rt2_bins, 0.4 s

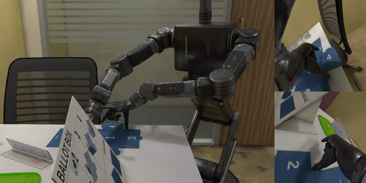R 749 -177 22, 19 1 -98, 98 9 19, 72, tips 12 -12 123, 15 106 124, 6 44 74, -10 40 66, -21 39 60. L 500 -227 28, 16 -24 -96, -55 78 -29, 70, tips 17 11 124, 15 -106 124, 6 -44 75, -10 -40 66, -21 -39 60. Base. Camera 1323 462 483, -79 -54 -27, -56 83 0

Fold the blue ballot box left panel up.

0 115 154 128 127 127 111 64 129 128 129 128 128 128 128 128 128 128 128 128 128 128 128 116 180 128 128 128 126 59 127 128 128 128 128 128 128 128 128 128 128 128 128 128 128 128 128 128
